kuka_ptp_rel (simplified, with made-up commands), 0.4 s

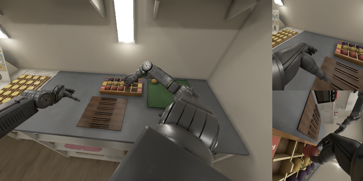R joints 0 58 13 78 104 -68 -124, 493 -499 965, 68 -8 -73, 11 99 0, 19, tips 13 17 104, 13 60 105, 6 38 53, -8 36 47, -18 35 43. L joints 91 -2 -111 57 97 -25 63, 615 -185 1032, -19 -58 -80, -97 22 7, 81, tips 13 10 103, 18 -89 104, 3 -90 105, -11 -90 102, -24 -88 86. Torso joints 798. Base. Head -54 45. Camera 102 -69 1471, 41 -57 -71, -81 -59 0

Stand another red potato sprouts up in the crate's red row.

R: PTP_REL {A1 1.45, A2 -4.15, A3 -1.77, A4 -5.13, A5 -0.82, A6 1.13, A7 -6.38}
R: GRIP(3.7)
